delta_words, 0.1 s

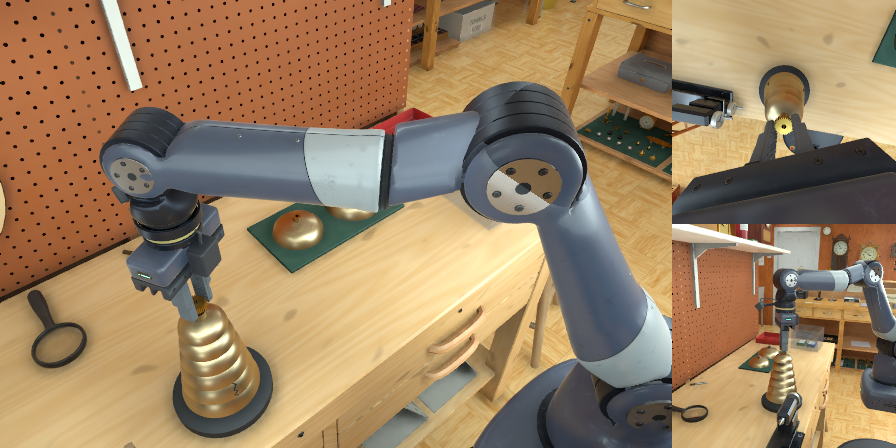R -188 497 406, -1 100 0, 38 0 93, 23. Base. Camera 715, -2 67 74, 100 2 0

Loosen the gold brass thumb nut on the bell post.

R away 1 ccw 2 close 8 B500500500
